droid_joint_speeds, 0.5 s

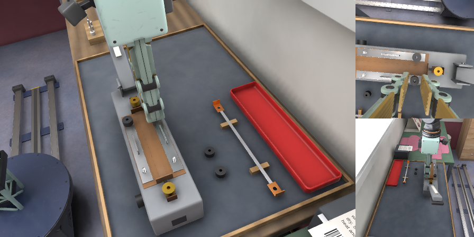R joints 34 41 114 0 25 148, 608 -390 888, 0 0 -100, 4 100 0, 28. Torso joints 150. Camera 562 -781 1245, 16 67 -72, 94 -34 -11

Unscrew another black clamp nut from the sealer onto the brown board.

[0.00, 0.00, 0.00, 0.00, 0.00, 0.00, 1.00, 0.000]
